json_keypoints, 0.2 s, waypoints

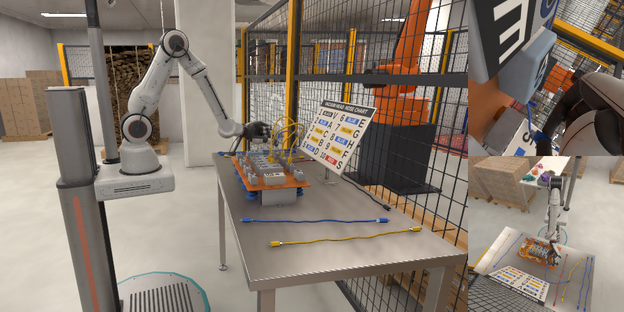R 723 55 1038, 88 -41 -25, 40 91 -9, 0, tips 25 52 155, 26 79 157, 9 64 89, -14 61 79, -32 59 72. Base. Camera 87 -1170 1368, 30 91 -28, 95 -32 -1
{"arm": {"points": [617.4, 103.8, 1067.8, 719.0, 45.9, 1039.2, 726.9, 64.2, 1037.3], "thumb": [25.2, 51.8, 155.2], "index": [26.0, 78.8, 156.6], "middle": [9.5, 64.1, 89.3], "ring": [-14.2, 61.0, 79.4], "little": [-31.7, 59.1, 72.2]}, "base": [0.0, 0.0, 0.000]}

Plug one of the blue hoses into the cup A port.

{"arm": {"points": [617.5, 103.9, 1067.9, 719.1, 46.0, 1039.2, 727.0, 64.3, 1037.4], "thumb": [29.5, 74.9, 142.2], "index": [30.4, 58.1, 142.9], "ring": [-14.3, 61.2, 79.0], "little": [-31.2, 59.2, 72.4]}, "base": [0.2, -0.1, 0.000]}
